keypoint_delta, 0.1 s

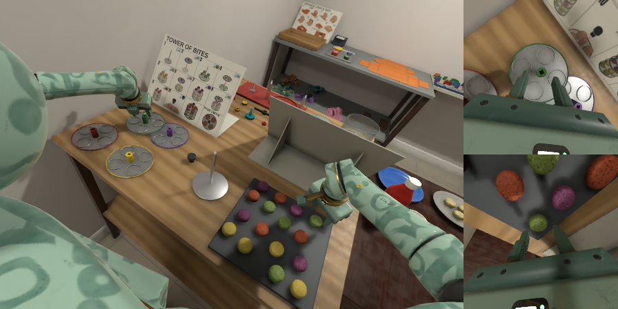R 366 545 335, 23 97 11, -41 0 91, 49. L -271 540 716, 2 88 48, 100 -6 7, 46. Base. Camera 605, 11 70 71, 99 -16 0

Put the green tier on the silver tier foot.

R500500500 L502517508499499501499499500 B500500500
